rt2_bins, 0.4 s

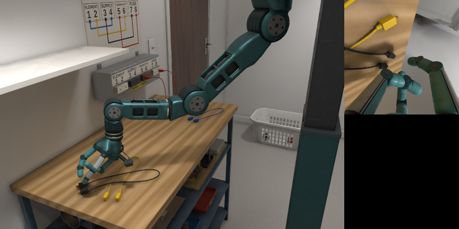R 544 429 62, 37 63 -68, 35 59 73, 34, tips 0 29 107, 20 12 153, -21 12 153. Base. Camera -57 1010 603, 40 -83 -39, -90 -43 -4

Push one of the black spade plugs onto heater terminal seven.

0 128 125 107 121 125 98 195 128 128 128 128 128 128 128 128 128 128 128 128
